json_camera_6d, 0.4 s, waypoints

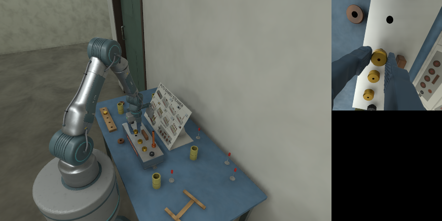R -180 128 1323, -1 80 60, 89 -27 38, 30. Base. Camera 1009, 1 -80 -60
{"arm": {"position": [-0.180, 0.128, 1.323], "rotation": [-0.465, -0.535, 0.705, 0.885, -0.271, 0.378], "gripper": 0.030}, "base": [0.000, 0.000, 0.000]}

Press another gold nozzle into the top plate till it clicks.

{"arm": {"position": [-0.180, 0.134, 1.328], "rotation": [-0.465, -0.535, 0.705, 0.885, -0.270, 0.378], "gripper": 0.000}, "base": [0.000, 0.000, 0.000]}
